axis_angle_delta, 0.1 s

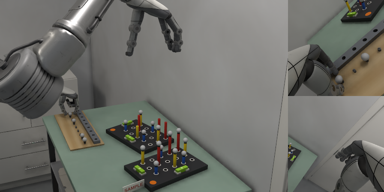R 538 -426 564, 0 0 -100, 100 0 0, 104, tips 9 -10 133, 25 112 135, 7 113 135, -11 113 131. L 507 477 38, 0 0 -100, -99 16 0, 15, tips 15 -29 134, 17 -72 135, 7 -47 80, -11 -43 71. Base. Camera 148 -1282 792, 37 86 -36, 92 -40 0

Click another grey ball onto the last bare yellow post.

right position: 0.0 0.0 0.0
left position: 0.0 0.0 0.0; gripper: 1.1; thumb: 0.1 -0.3 0.0; index: 0.0 0.4 0.0; middle: 0.0 0.0 0.0; ring: 0.0 0.0 0.0
base: 0.0 0.0 0.0
